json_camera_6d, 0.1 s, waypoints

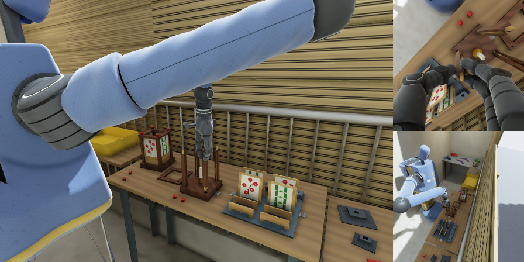R 35 102 931, 3 94 35, -22 -34 92, 7, tips 0 -16 175, 15 13 177, -15 14 177. Base. Camera 595, -4 -95 -31
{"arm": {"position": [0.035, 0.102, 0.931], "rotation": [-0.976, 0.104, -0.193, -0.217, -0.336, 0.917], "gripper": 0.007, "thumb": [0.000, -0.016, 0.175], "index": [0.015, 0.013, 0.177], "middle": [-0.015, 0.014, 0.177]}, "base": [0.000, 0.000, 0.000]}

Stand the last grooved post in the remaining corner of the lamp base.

{"arm": {"position": [0.035, 0.103, 0.932], "rotation": [-0.976, 0.100, -0.195, -0.217, -0.334, 0.917], "gripper": 0.000, "thumb": [0.000, 0.009, 0.162], "index": [0.015, -0.008, 0.168], "middle": [-0.015, -0.006, 0.168]}, "base": [0.000, 0.001, 0.000]}
